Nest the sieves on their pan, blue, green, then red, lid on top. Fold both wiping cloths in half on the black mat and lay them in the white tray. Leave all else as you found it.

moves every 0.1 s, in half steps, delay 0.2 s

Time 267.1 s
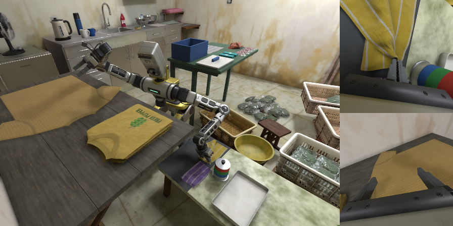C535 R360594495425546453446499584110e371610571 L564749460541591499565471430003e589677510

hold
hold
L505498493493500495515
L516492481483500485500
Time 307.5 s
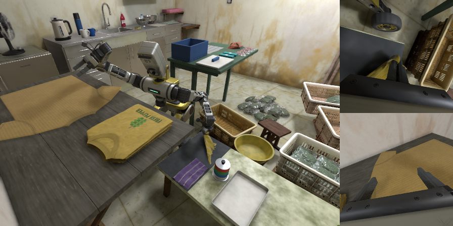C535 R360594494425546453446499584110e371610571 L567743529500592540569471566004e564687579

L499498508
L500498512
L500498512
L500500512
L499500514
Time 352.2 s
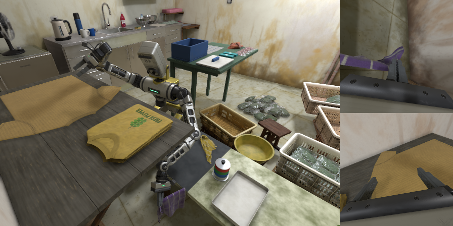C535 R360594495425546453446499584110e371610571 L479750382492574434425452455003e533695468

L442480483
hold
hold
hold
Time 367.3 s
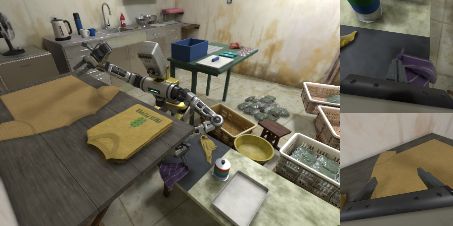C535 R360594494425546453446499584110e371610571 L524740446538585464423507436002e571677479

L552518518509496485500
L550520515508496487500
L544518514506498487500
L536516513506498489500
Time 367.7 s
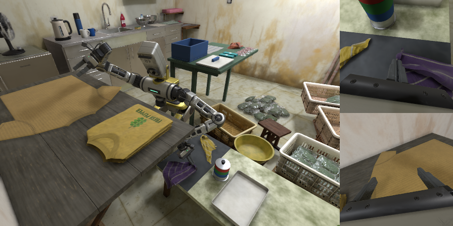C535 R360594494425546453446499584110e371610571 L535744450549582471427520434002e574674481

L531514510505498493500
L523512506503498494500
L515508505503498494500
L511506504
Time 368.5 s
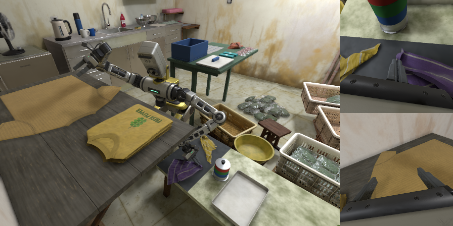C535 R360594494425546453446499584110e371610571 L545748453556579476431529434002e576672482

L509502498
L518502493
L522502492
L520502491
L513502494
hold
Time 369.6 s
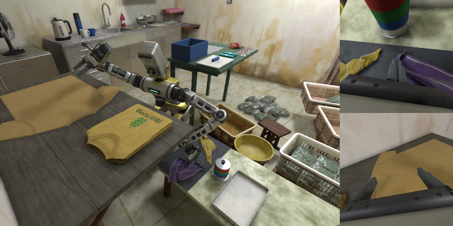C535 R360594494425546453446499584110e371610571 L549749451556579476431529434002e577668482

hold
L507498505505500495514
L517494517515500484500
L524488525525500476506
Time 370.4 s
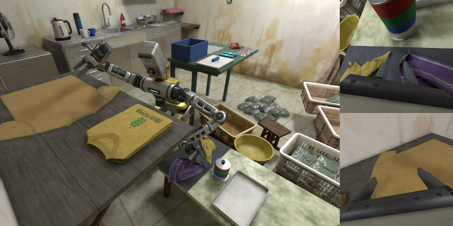C535 R360594494425546453446499584110e371610571 L554745456569571487437550440036e576671482

L454482463482452523500
L448498462479448527504
L448504462479448527500
L450502460479446527500
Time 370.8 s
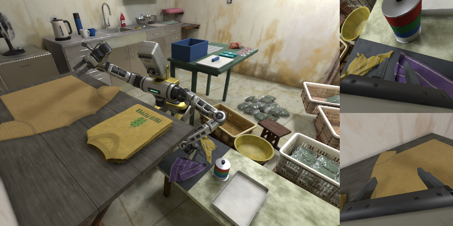C535 R360594495425546453446499584110e371610571 L549738451565576502451543424042e574672480

L449502458479446527500
L449500458479446527504
L449500458477448526500
L449502458477448526500
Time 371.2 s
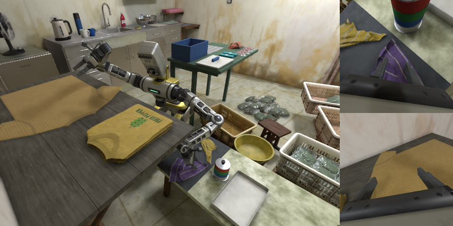C535 R360594494425546453446499584110e371610571 L537739443545589511480522405046e570676478

L449502456479446527500
L448502454479446527504
L448504454479448527500
L455510459482454523500
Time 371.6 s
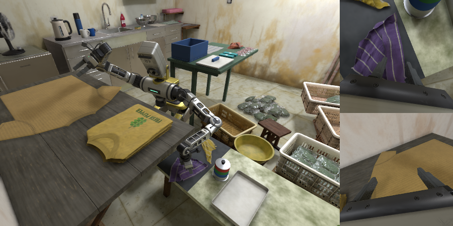C535 R360594494425546453446499584110e371610571 L527739435525596510513507401050e567680477

L469518472488466518500
L483520485494478511500
L493516495497490506500
L500508498
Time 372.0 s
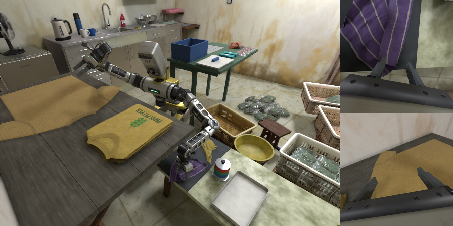C535 R360594494425546453446499584110e371610571 L516741425503600501549500413054e564685477

L500504500
L500502500500500500500
hold
hold
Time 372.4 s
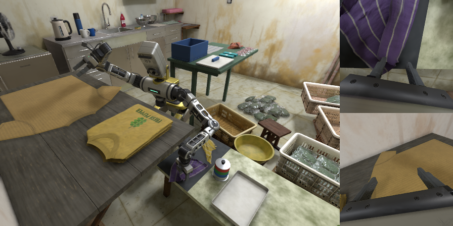C535 R360594494425546453446499584110e371610571 L516743424500600500553500415054e564686477

L509510508500506500492
L515520517500512500486
L517524517500514500500
L514524513500510500500
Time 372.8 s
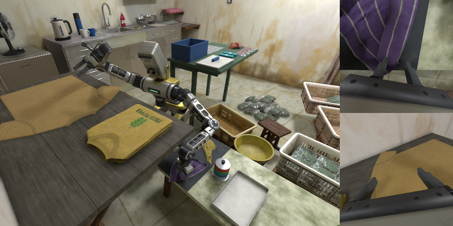C535 R360594494425546453446499584110e371610571 L516744425500600500552500415046e565685478

L509524508500506500500
L503520505
L500512502
L500504500500500500493
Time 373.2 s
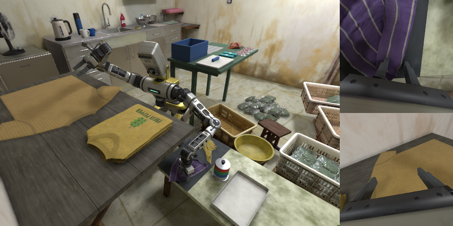C535 R360594494425546453446499584110e371610571 L519750428500600500545500411040e568685480

L503502496
L503502492500500500493
L504502491
L503504492500500500493
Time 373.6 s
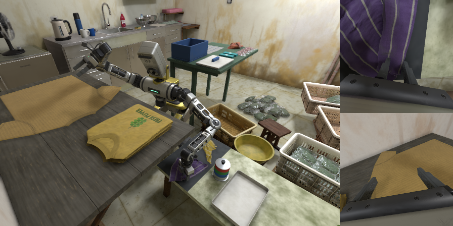C535 R360594494425546453446499584110e371610571 L519751428500600500545500411026e568685480

L503504494
L505504493498500500493
L506506491
L506506491500500498494
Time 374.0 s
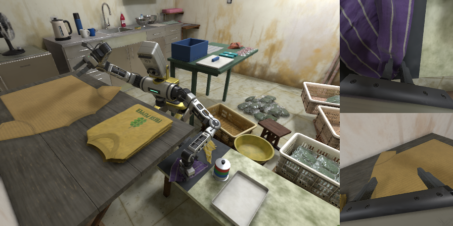C535 R360594495425546453446499584110e371610571 L520751426500600500545500411012e567686480

L503506492500500498494
L505506493
hold
L503506496500498500495
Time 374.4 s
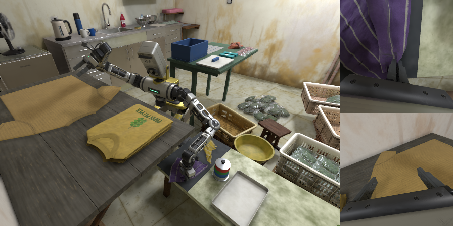C535 R360594495425546453446499584110e371610571 L521751425500600501545500411004e566686480

hold
hold
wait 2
L505494497498494498500
L508482491498486498500
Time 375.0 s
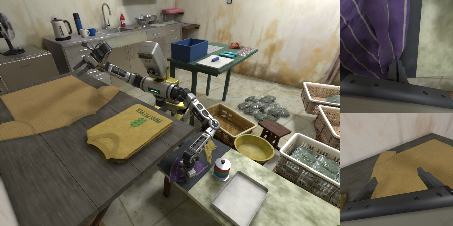C535 R360594495425546453446499584110e371610571 L521751424500600501545501411002e566686479

L511478484500478500500
L514482480500470502500
L514488478500468500500
L514494478500468500500
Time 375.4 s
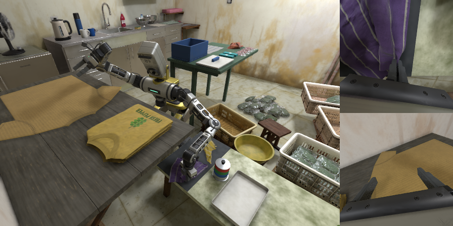C535 R360594494425546453446499584110e371610571 L522749423501600500551500414002e566685479

L514504478500468500500
L514510478500470500500
L514516480498480500500
L511520484498490500500
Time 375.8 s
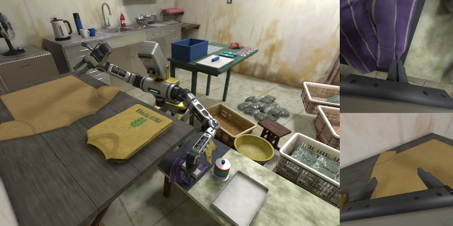C535 R360594494425546453446499584110e371610571 L525747418500600500570500429002e565686478

L508514491
L503504496
hold
hold
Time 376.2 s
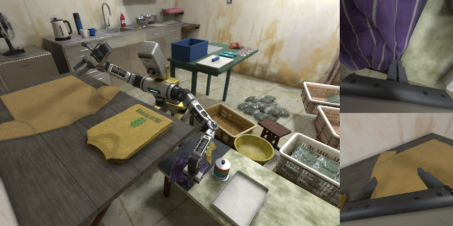C535 R360594494425546453446499584110e371610571 L528751414500600500579500438002e563687477

L502500498500500500512
L507500495500500500524
L510500492
L510500492500500500512
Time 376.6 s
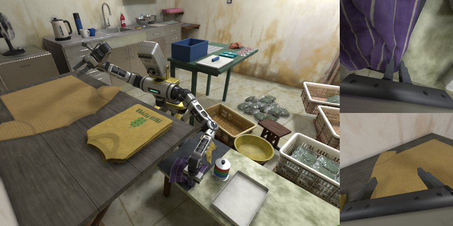C535 R360594494425546453446499584110e371610571 L529751414500600500579500438026e562687477

L510500492
L509498494
L502480500
L490458508500498500500
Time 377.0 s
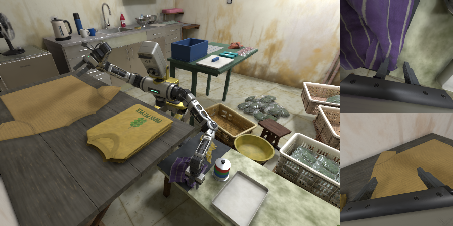C535 R360594494425546453446499584110e371610571 L531751412500600500579500438038e562687477

L471450523500492500500
L452456538500484500506
L438472552502478500500
L428486560502472500505
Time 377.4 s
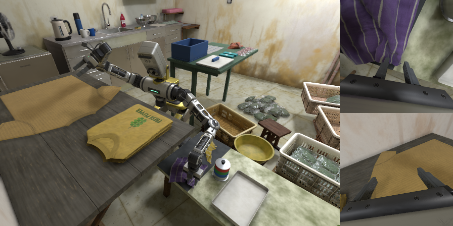C535 R360594494425546453446499584110e371610571 L527742415500600499581500442041e564685477

L423496563500470500500
L423498563500468500504
L424500561502468500500
L428504558502470500500
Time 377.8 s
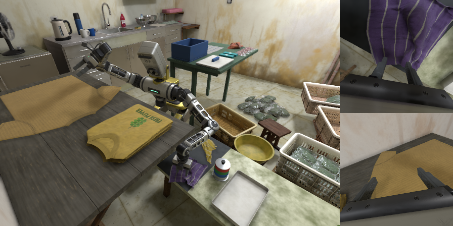C535 R360594494425546453446499584110e371610571 L511739428500600499591499459053e564687478

L447514543500478502500
L469522525500486502500
L488520512
L495512503502498500500
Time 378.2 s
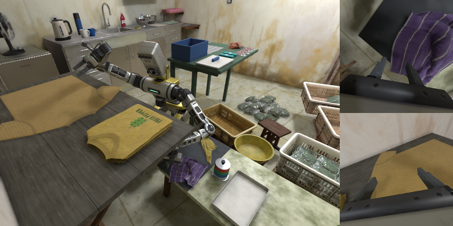C535 R360594494425546453446499584110e371610571 L498741439500600499597500478053e558694479

hold
L500502498500500500500
hold
hold
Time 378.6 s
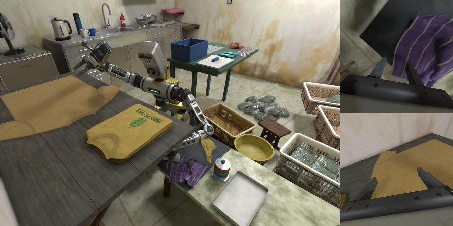C535 R360594494425546453446499584110e371610571 L497743440500600500598500480053e557696479

hold
hold
hold
L500498500
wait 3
L500516498500500500488
L500530498500500500482
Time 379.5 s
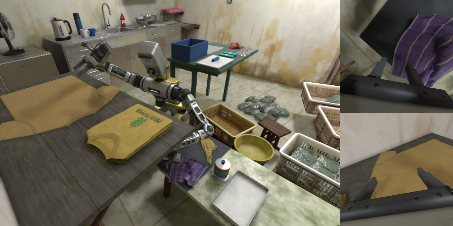C535 R360594494425546453446499584110e371610571 L497743440500600500598500480053e557696479

L500534500
L502528500
L502522500
L500518498
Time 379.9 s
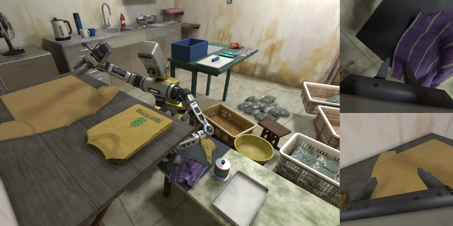C535 R360594494425546453446499584110e371610571 L497748439500600500598500480035e556697480

hold
L500504500500500500492
L502504500
L504502501500500500492
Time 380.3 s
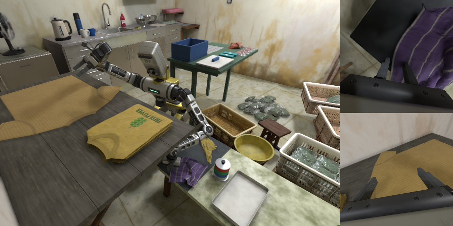C535 R360594495425546453446499584110e371610571 L497751439500600500598500480035e556698481

L508502499
L508502499500500502493
L511502498
L511504498500500500494
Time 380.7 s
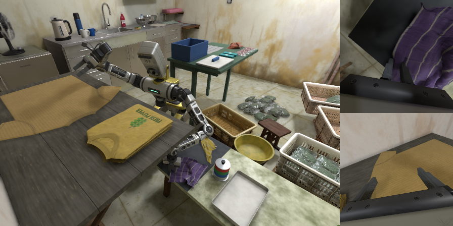C535 R360594495425546453446499584110e371610571 L498751439500600500598500480019e557698481

L513504498500500498494
L510504500500500498495
hold
hold
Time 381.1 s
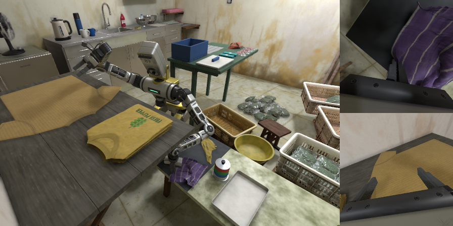C535 R360594495425546453446499584110e371610571 L500751439500600500598500480003e558697482

hold
L504494509500508500500
L502486521500516498500
L497484530500524500500
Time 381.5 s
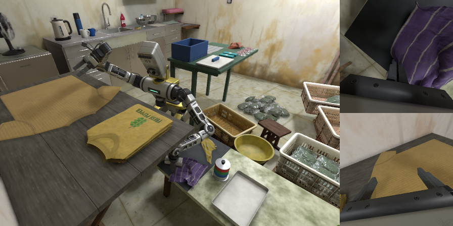C535 R360594495425546453446499584110e371610571 L500751439500600500598500479002e558697482

L495488538502532500500
L492492541502536500500
L494494542500536500500
L494498542500534500500
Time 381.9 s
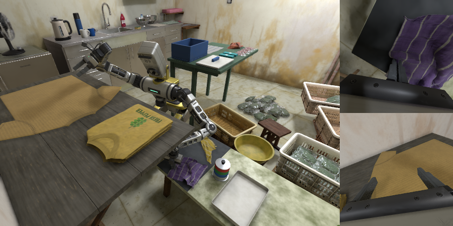C535 R360594494425546453446499584110e371610571 L500749445500600500593500463002e562695482

L492500541500534500500
L492504541500534500500
L495506540500530500500
L495510538502520500500
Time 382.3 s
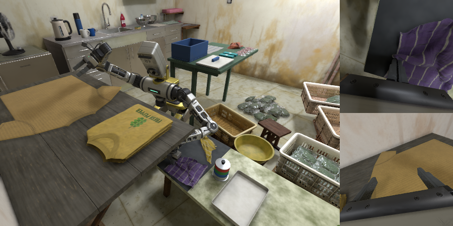C535 R360594494425546453446499584110e371610571 L498748455500600500578500437002e564693484

L494512533502512500500
L496508522
L499504508
hold
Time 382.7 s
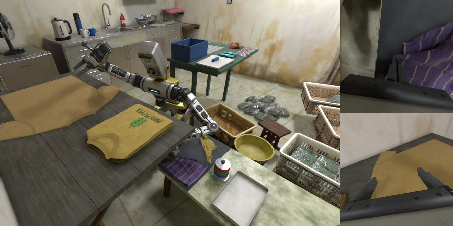C535 R360594494425546453446499584110e371610571 L497750462500600500569500428002e566693485

hold
L500500500500500500512
L498500502
L495500505500500500512
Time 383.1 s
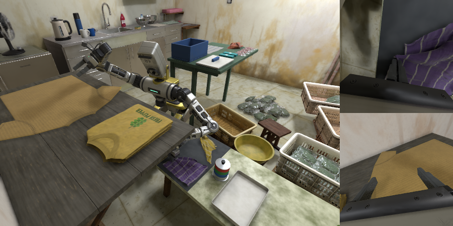C535 R360594494425546453446499584110e371610571 L497750463500600500569500427002e566693485

L492500509
L490500508498500500512
L490500508
L492496509500500500500
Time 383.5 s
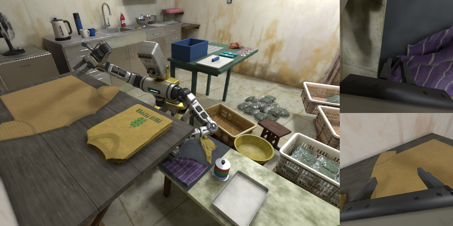C535 R360594494425546453446499584110e371610571 L496751464500600500569500428037e565694485

L501476508
L511454504500494500500
L522452502500472500500
L528462503502450500504
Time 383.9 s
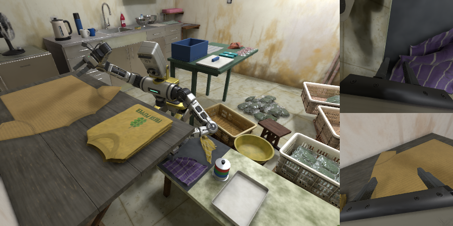C535 R360594494425546453446499584110e371610571 L495747466500600500569500428037e565695485

L526478501502438500500
L522488500500434500500
L520496502500434500500
L520498500500434500504
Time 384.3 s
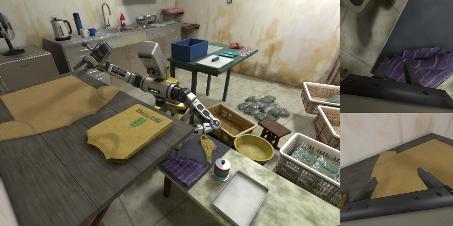C535 R360594494425546453446499584110e371610571 L501740466500600500591500459041e570689486

L521498498500432500500
L520498500500432498500
L520498500500434498500
L520498500500434500504
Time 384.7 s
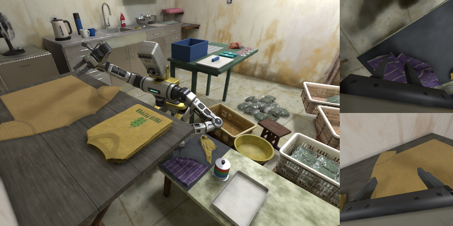C535 R360594494425546453446499584110e371610571 L505739466500600500600500508045e573689489

L520498502500434500500
L520498502500434500500
L518500499500434500500
L518500499500432500504
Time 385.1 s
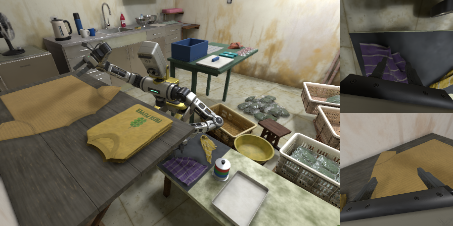C535 R360594494425546453446499584110e371610571 L509739466500600500587500550049e575690494

L520502500500432500500e506510523
L520506500500436500500e514492515
L514514499500448498500e510496512
L508520499500462500500e499506514
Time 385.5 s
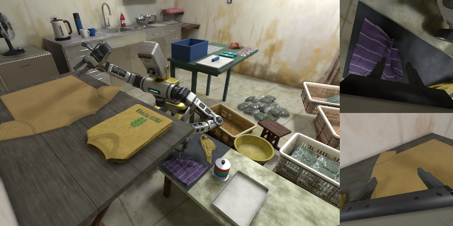C535 R360594494425546453446499584110e371610571 L514739466500600500546500589053e577693500

L504520501500478500500
L502514500500490500500
hold
hold
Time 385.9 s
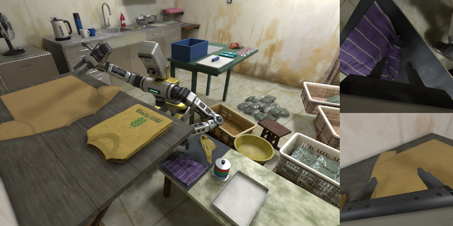C535 R360594494425546453446499584110e371610571 L516742466500600500523500597053e578693503

hold
L500516500500502500486
L502530502500500500479
L504532503
L502526502
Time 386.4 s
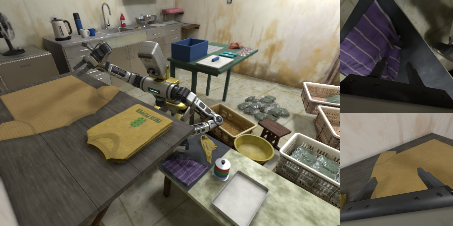C535 R360594494425546453446499584110e371610571 L516744466500600500522500597051e577694503

L500524500
L500518500
L500510500
L500506500500500500493
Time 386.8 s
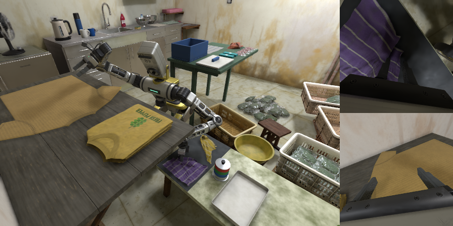C535 R360594494425546453446499584110e371610571 L516751467500600500522500598032e577696505

L500504498
L501504496500500498493
L499504494
L499504492502500500494
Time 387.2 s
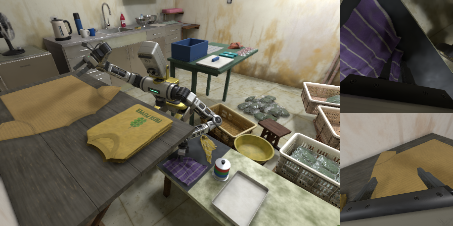C535 R360594495425546453446499584110e371610571 L516751466500600500522501598025e577696506

L499504492
L499504492500500500494
L500504490500500500494
L500504490500500500495
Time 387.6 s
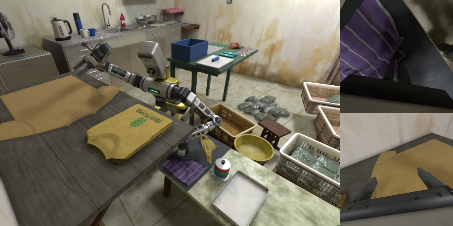C535 R360594495425546453446499584110e371610571 L516751465500600500522500597012e576696505

hold
hold
hold
L503494505498508500500
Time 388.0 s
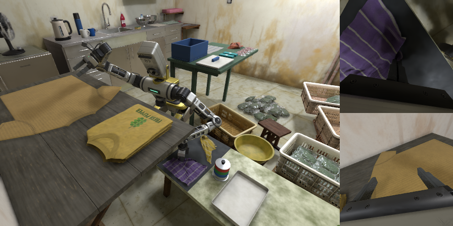C535 R360594495425546453446499584110e371610571 L515751464500600500523500597002e576697504

L506482513498516500500
L507478526500524498500
L510482534502530498500
L512488537500534500500
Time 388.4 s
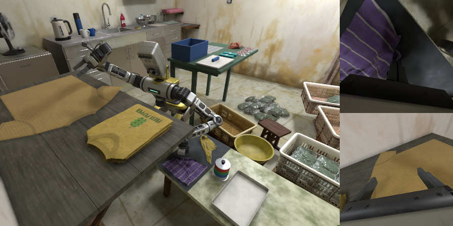C535 R360594494425546453446499584110e371610571 L516750465500600499528501596002e577695504

L512494537500536500500
L512498537500536500500
L512500537500534500500
L512506537502532500500e520472514
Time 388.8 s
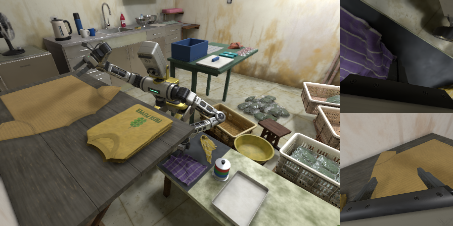C535 R360594494425546453446499584110e371610571 L519747474500600500553500585002e582689507

L512512537502530500500
L512516535500520500500
L509518530500510500500
L505512517
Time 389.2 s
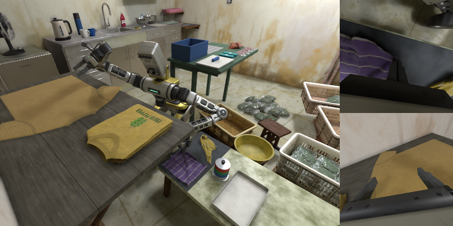C535 R360594494425546453446499584110e371610571 L521748482500600500571500570002e586683510

hold
hold
hold
L504500503500500500512
L507500505498500500524
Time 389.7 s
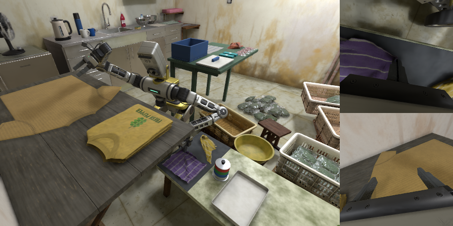C535 R360594494425546453446499584110e371610571 L522750485500600500573500569002e587683514

L509500508
L509500508500500500512
L510500510
L508498510
